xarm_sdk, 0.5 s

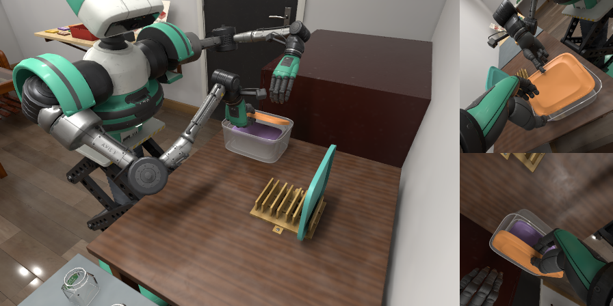R 371 250 960, 1 94 -35, 2 -35 -94, 0, tips 14 41 124, 23 54 125, 6 53 125, -10 43 56, -22 42 51. L 417 364 995, 0 0 -100, 2 100 0, 50, tips 15 -14 125, 21 -79 125, 4 -80 125, -12 -80 122, -28 -82 110. Base. Camera 740 -557 1427, -40 71 -58, 87 49 0
right.set_servo_cartesian([371.5, 249.8, 960.5, -110.6, -1.2, -0.3])
right.set_gripper_position(0)
right.move_thumb(13.7, 40.7, 123.9)
right.move_index(23.2, 53.9, 124.9)
right.move_middle(5.7, 52.9, 124.5)
right.move_ring(-10.1, 43.2, 56.0)
right.move_little(-21.8, 41.7, 51.3)
left.set_servo_cartesian([417.0, 364.1, 995.1, -179.9, 0.0, 178.8])
left.set_gripper_position(446)
left.move_thumb(14.8, -14.0, 124.7)
left.move_index(20.9, -79.2, 125.2)
left.move_middle(4.1, -79.6, 125.1)
left.move_ring(-12.2, -80.1, 121.6)
left.move_little(-27.8, -82.1, 109.5)
base.move(0.0, 0.0, 0.0)

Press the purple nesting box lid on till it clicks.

right.set_servo_cartesian([371.5, 250.3, 947.8, -110.3, -1.5, -0.3])
right.move_thumb(14.8, 65.5, 112.7)
right.move_index(22.1, 46.3, 121.5)
right.move_middle(5.2, 41.8, 119.2)
right.move_ring(-10.4, 42.6, 56.1)
right.move_little(-21.1, 40.8, 52.1)
left.set_servo_cartesian([417.1, 363.9, 995.2, -179.9, 0.0, 178.8])
left.set_gripper_position(450)
left.move_thumb(14.8, -14.1, 124.7)
left.move_index(20.7, -78.8, 125.0)
left.move_middle(4.7, -79.3, 125.5)
left.move_ring(-12.3, -79.9, 121.6)
left.move_little(-27.7, -82.2, 109.5)
base.move(-0.1, -0.1, 0.0)
